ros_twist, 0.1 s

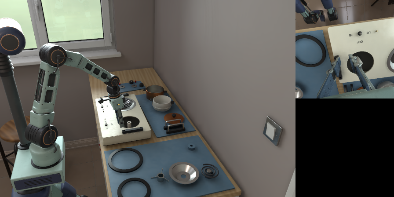R 423 221 126, 13 2 -99, -13 99 0, 34. Base. Camera 253 -1064 1009, 22 84 -49, 97 -25 0

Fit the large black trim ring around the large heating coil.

twist: {linear: {x: -0.062, y: -0.246, z: 0.003}, angular: {x: -0.01, y: 0.16, z: 0.06}}
gripper: {position: 0.034}
cmd_vel: {linear: {x: 0.000, y: 0.000}, angular: {z: 0.00}}
